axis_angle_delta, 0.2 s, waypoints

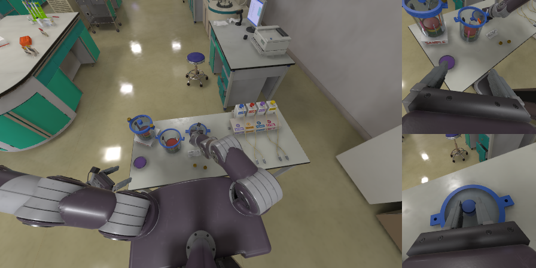R 636 -86 31, 79 -19 -58, -23 -97 1, 31. L 281 363 235, 53 -53 -67, -71 -70 -1, 94. Base. Camera 10 -8 965, 52 -9 -85, -16 -99 0

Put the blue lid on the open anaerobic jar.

right position: 0.0 0.0 0.0; rotation: -0.83 0.55 0.05 0.1; gripper: 2.4
left position: 0.0 0.0 0.0
base: 0.0 0.0 0.0
